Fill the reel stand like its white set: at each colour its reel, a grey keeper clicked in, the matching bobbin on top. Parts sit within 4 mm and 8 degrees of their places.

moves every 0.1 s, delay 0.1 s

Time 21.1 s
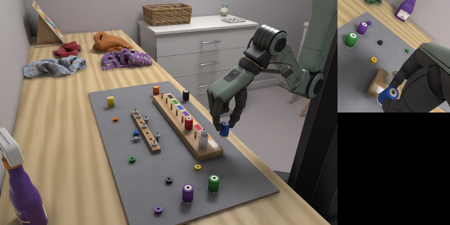C529 R538605423499600499407498464010t520536648i521575650m508554576r486551568e622598481

R478497551
R473497549
R469497546
R466497544
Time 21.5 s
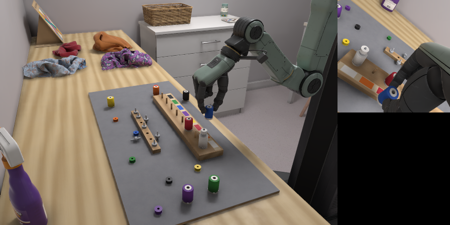C529 R529604446499600499407498464010t520536648i521575650m508554576r486552568e621598483

R463497542
R461498539
R460500536
R464503530
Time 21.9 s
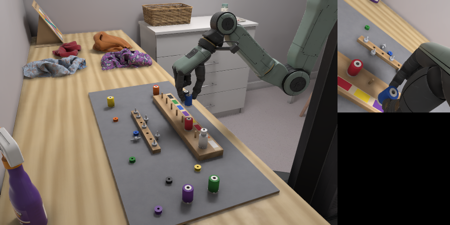C529 R511603466499600499407499464010t520536648i521575650m508554576r486552568e605596486

R475506520
R487507511
R496505504
R499501500
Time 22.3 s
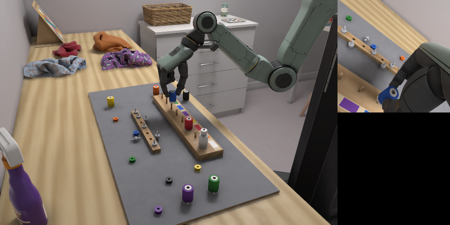C529 R501605475499600499407499465010t520536648i521575650m508554576r486552568e601594487

R500500499
hold
hold
R499502499
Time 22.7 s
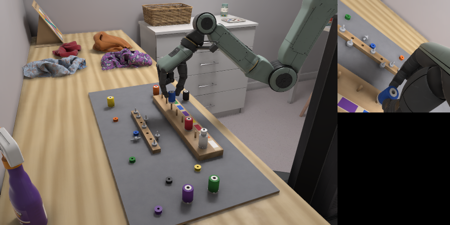C529 R501605475499600499406499465010t520536648i521575650m508554576r486552568e601594487

R499504499
R500505499
R500505500
R500504500
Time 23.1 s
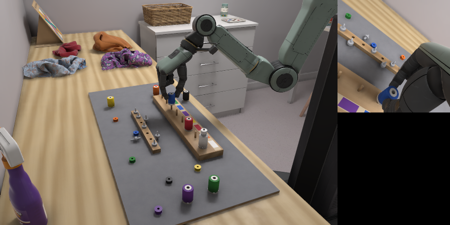C529 R501607474499600500406499465010t520536648i521575650m508554576r486552568e602595487

R500504500
R500504500
R500505500
R500505500
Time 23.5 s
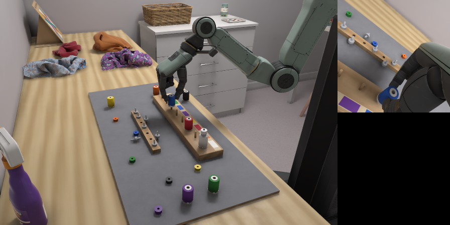C529 R501609474499600500406499465010t520536648i521575650m508554576r486552568e603595487

R500504500
R500504500
R500505500t500505499i501494498
R500505500t500501500i500499500
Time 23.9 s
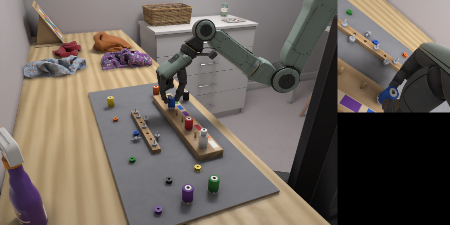C529 R501611474499600500406499465010t520536648i521575650m508554576r486552568e603595487

R500504500t500499500i500501500
hold
Rt500499500i500501500
Rt500499500i500501500
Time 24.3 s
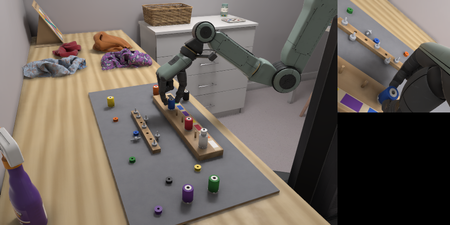C529 R501612474499600500406499465013t519534648i521577650m508554576r486552568e604595487

Rt500496500i499504500
Ri499503500
Rt500498500i499504500m500500502r500499502
Rm500498505r500498506
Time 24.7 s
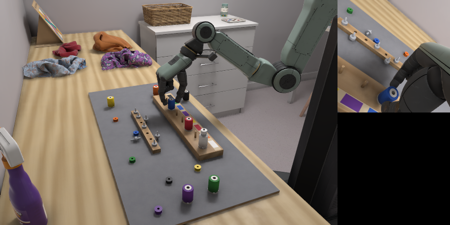C529 R501612474499600500406499465018t519530648i520580650m508554576r486552568e604595487

Rm500498509r500499506
Rm500499505r500499507
Rm500498505r500499506
Rm500499504r500498505
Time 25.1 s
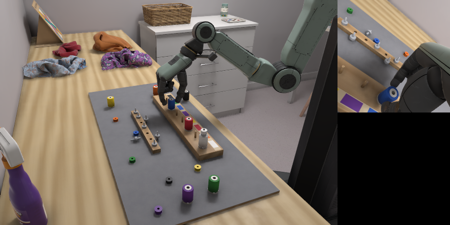C529 R501612474499600500406499465017t519531648i520582650m508552583r486549576e604595487

Rm500499504r500499503
R500496500t500497501i500503500
R500489500m500501502r500500501
R503482506t500497500m500501502
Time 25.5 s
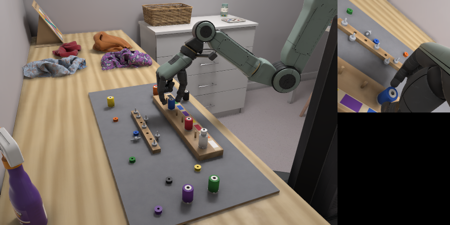C529 R501611474499600500406499465019t519529649i520583650m508551587r486548579e604595487

R510477519
R516482531m499501502
R521496541
R523509544
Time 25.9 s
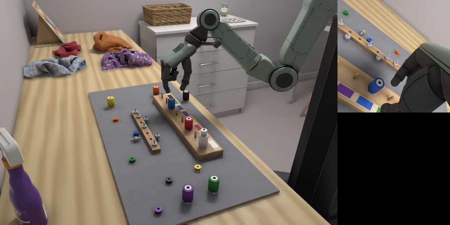C529 R507604487498600499406498465022t519527648i520585651m508552589r486548580e605595490

R523515543
R519514536
R513512524
R507509513
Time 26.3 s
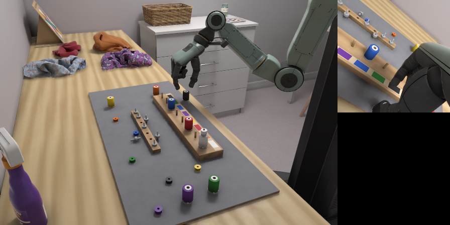C529 R515610502498600499407498465023t519527648i520585651m507552590r486548580e612597493

R503504506
hold
hold
hold
R499506499
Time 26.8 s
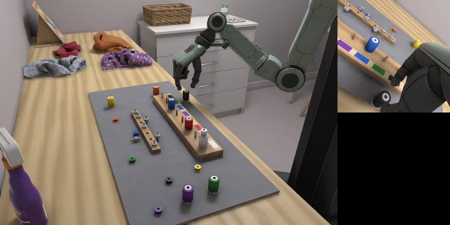C529 R516611503499600499406498465023t519527648i520585651m507552590r486548580e613597493

R499513499
R500515500
R501513500t500501500i500496499
R500509500t500504500i500493499
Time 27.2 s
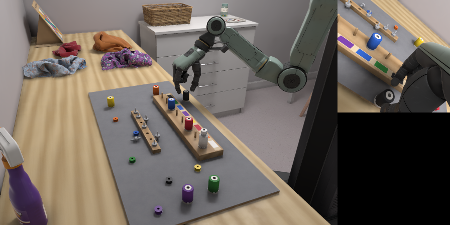C529 R516615503499600499406499465023t519527648i520585651m507552590r486548580e615597492

R500506500t501508501i501490500
Rt500510500i501490500
Rt500501500i500499500
R500500500t500506498i500494498m500500498r500500498
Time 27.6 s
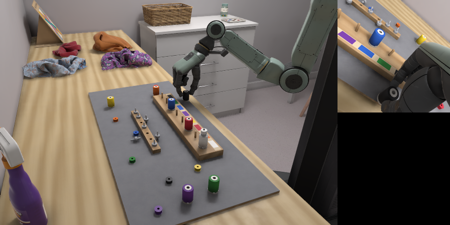C529 R516618503499600499406499465012t520534649i521577650m507553590r486548580e616597491

Rt501509497i501491497m501500496r500500496
Rt501510498
Rm500500496r500500496
Ri501491498m500500496r500500497
